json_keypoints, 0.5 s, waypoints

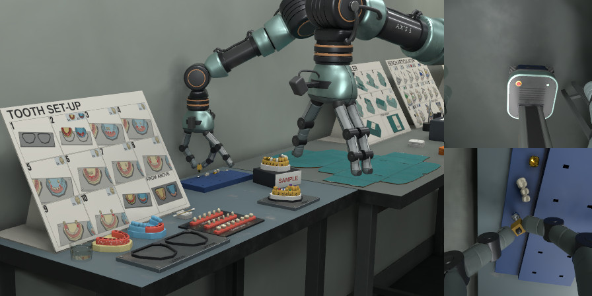R 307 -653 869, -2 0 -100, -51 86 1, 52, tips 0 -12 144, 12 12 144, -12 102 129. L 573 144 1060, 0 0 -100, 0 -100 0, 126, tips 0 75 145, 12 -74 147, -12 -74 147. Base. Camera 1363 995 1293, -56 -81 -19, -83 56 2
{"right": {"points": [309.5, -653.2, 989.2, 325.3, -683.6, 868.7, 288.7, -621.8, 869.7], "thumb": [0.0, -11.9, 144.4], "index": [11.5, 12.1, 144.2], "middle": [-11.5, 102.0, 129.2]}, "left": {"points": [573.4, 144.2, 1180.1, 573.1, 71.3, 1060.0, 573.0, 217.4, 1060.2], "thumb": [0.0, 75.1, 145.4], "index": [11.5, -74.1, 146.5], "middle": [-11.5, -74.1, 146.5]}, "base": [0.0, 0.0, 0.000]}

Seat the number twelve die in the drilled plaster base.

{"right": {"points": [241.9, -675.6, 991.7, 234.0, -702.0, 871.4, 246.6, -646.3, 872.0], "thumb": [0.0, -10.0, 143.5], "index": [11.5, 9.5, 143.3], "middle": [-11.5, 102.0, 129.3]}, "left": {"points": [572.4, 144.1, 1180.6, 572.3, 71.1, 1060.6, 572.3, 217.2, 1060.7]}, "base": [0.1, 0.0, 0.000]}
